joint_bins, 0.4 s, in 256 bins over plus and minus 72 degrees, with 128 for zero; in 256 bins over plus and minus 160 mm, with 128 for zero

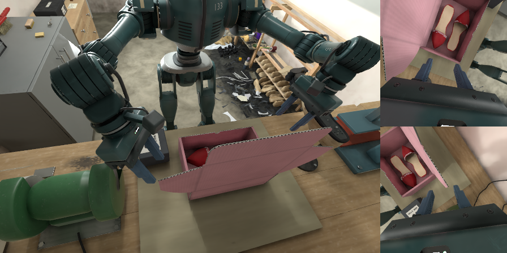R joints 84 28 -45 53 -108 95 -49, 659 -239 312, 30 35 -89, 90 -40 15, 48. L joints 84 30 -58 70 -95 103 -40, 571 167 284, 5 -27 -96, -98 -18 0, 53. Torso joints 404. Base. Camera 814 -218 663, -56 18 -81, 22 97 7

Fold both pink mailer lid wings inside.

128 128 128 128 128 128 128 112 135 129 129 103 119 115 115 111 128 128 128 128
